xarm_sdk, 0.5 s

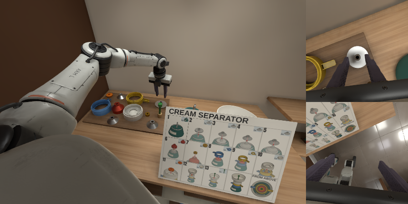R 398 -188 294, -1 0 -100, 0 -100 0, 128. L 637 459 104, 26 10 -96, 34 -94 0, 46. Base. Head 43 38. Camera 133 59 539, 57 54 -61, 69 -73 0
right.set_servo_cartesian([397.5, -187.7, 293.8, 179.8, 0.4, 0.0])
right.set_gripper_position(850)
left.set_servo_cartesian([636.8, 458.5, 104.1, -179.9, -15.9, 20.0])
left.set_gripper_position(305)
base.move(0.0, 0.0, 0.0)
head.move(43.4, 37.8)

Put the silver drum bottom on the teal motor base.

right.set_servo_cartesian([397.4, -187.8, 293.6, 179.8, 0.5, 0.0])
left.set_servo_cartesian([641.7, 459.0, 80.4, -179.9, -17.0, 21.0])
base.move(-0.1, 0.0, 0.0)
head.move(43.3, 37.7)
